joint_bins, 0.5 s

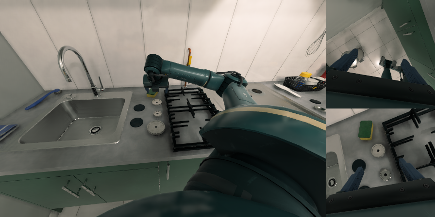R joints 77 67 -65 112 -127 100 82, 499 -403 161, 41 -41 -81, -71 -71 0, 90. L joints 86 83 -65 132 -87 100 57, 344 331 174, 21 4 -98, 14 -99 -1, 110. Torso joints 412. Base. Head -44 38. Camera 92 -60 452, 57 -54 -62, -69 -72 0

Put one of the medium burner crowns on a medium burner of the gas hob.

129 96 123 74 108 152 167 209 128 128 128 128 128 128 128 255 128 128 128 128 128 128
